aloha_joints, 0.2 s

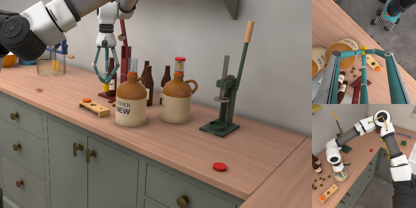R joints -36 133 26 107 -61 65 133, 464 -268 208, 0 0 -100, 17 99 0, 6, tips 0 -11 198, 7 5 198, -8 5 198. Torso joints 463. Camera -819 -858 598, 91 26 -33, 29 -95 7
[-0.630, 2.317, 0.459, 1.862, -1.068, 1.143, 2.325, 0.04, 0.000, -0.011, 0.198, 0.007, 0.005, 0.198, -0.008, 0.005, 0.198, 0.463]

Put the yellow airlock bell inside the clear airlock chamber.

[-0.534, 2.323, 0.487, 1.766, -0.979, 1.299, 2.234, 0.02, 0.000, 0.002, 0.194, -0.010, -0.006, 0.191, 0.009, -0.005, 0.191, 0.463]
